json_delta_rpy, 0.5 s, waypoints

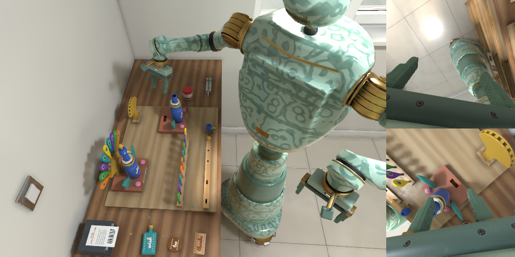R 226 -523 263, 25 5 -97, 16 -99 -1, 57. L 291 287 387, 0 0 -100, 0 -100 0, 110. Base. Camera 709 253 1126, -39 -45 -80, -71 70 -5

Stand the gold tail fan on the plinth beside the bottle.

{"right": {"position": {"x": 66.9, "y": -80.2, "z": -11.2}, "rotation": {"roll": -2.7, "pitch": 8.2, "yaw": 18.3}, "grip": 0.40}, "left": {"position": {"x": 0.4, "y": 1.0, "z": -0.5}}}
